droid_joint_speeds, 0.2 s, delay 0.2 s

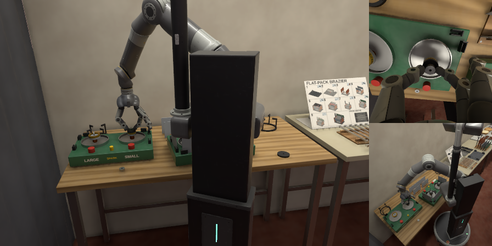R joints -86 45 -15 96 4 48 107, 210 559 138, 0 -1 -100, 56 -83 0, 25, tips 0 -26 175, 30 100 175, 0 23 178, -30 95 177. Torso joints 907. Base. Camera -921 -193 656, 87 35 -36, 36 -93 -3

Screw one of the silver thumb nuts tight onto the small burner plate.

[0.34, -0.02, 0.47, -0.01, -0.53, -0.02, -1.59, 0.76, 0.000, 0.000, 0.000, 0.000, 0.025, -0.022, 0.000, -0.006, 0.000, 0.000, 0.038, -0.031, 0.000, 0.000, 0.000, 0.00]
